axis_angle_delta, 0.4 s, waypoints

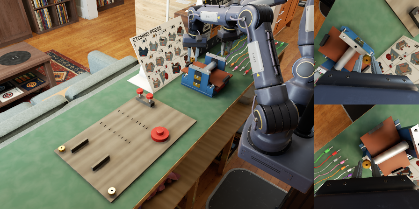R 447 -193 175, 0 -1 -100, 46 89 -1, 24. L 538 -21 175, -1 0 -100, 80 61 0, 24. Base. Camera -19 933 773, 49 -60 -64, -77 -64 1

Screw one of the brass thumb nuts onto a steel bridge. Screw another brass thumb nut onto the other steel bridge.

right position: 0.1 -0.3 -1.3; rotation: 0.20 0.17 0.97 0.5; gripper: 0.0
left position: 0.1 -0.4 -1.3; rotation: -0.06 -0.06 1.00 0.3; gripper: 0.0
base: 0.0 0.0 0.0
